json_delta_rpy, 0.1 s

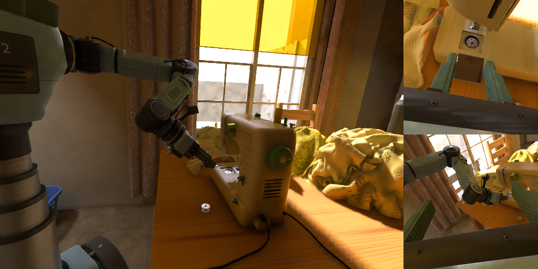R 433 -41 364, -16 98 -7, 98 15 -12, 110. L 457 344 83, 52 58 -63, 75 -67 0, 39. Camera 735 -111 295, -54 80 -24, 82 57 5

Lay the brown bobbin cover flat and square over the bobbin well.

{"left": {"position": {"x": 3.5, "y": 3.7, "z": 0.0}, "rotation": {"roll": -0.2, "pitch": -0.2, "yaw": 0.0}, "grip": 0.31}}
